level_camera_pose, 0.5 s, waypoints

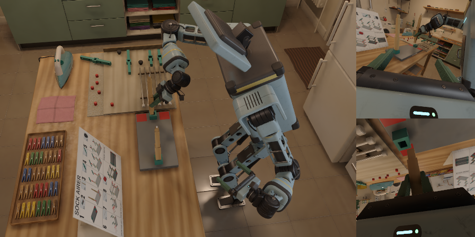R -113 1232 1170, -70 71 -10, 14 -1 -99, 26. L 236 1198 742, -66 1 75, 75 0 66, 110. Base. Camera 1384, 1 76 65, 100 -2 0
R472808542430571490514499401026 L559799435434501575575500566110 B500500500

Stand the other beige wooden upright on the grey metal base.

R472808542430570490514500401000 L559800435434501575575500566110 B490481500
